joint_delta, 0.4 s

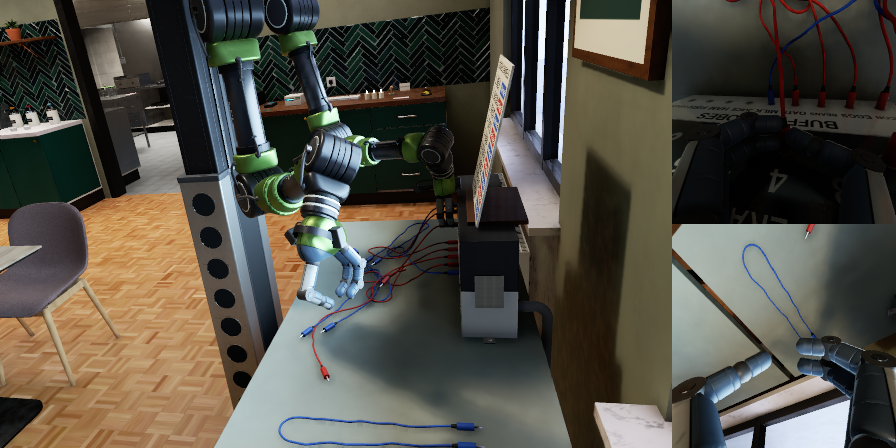R joints 45 -3 120 -34 -95 -114, 321 -538 269, 15 -6 -99, 47 88 2, 24, tips 0 -21 129, 12 20 130, -12 20 131. L joints -27 8 90 -30 -102 -73, 493 50 154, 7 -19 -98, 13 98 -18, 3, tips 0 10 127, 12 -10 130, -12 -10 131. Torso joints 784. Base. Camera 510 -1213 679, -24 90 -36, 97 21 -11

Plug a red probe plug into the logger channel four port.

R501499502501500499501t500500501i500500500m500500500 L499497502500499500497t500499501i500502500m500504498 B500500500
